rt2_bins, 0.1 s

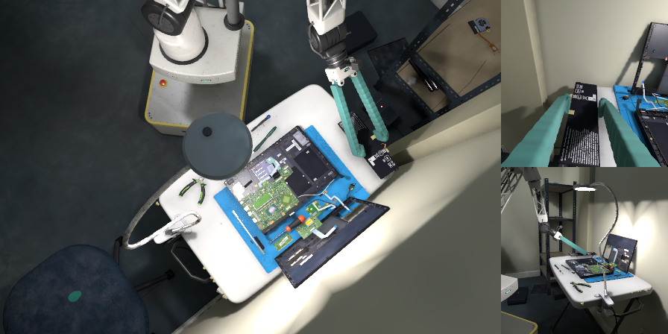R 442 755 39, 62 55 -55, 66 -75 0, 75. Camera 761 382 1074, -17 -3 -98, -12 99 -1

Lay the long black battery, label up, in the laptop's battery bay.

0 128 128 130 128 128 128 164
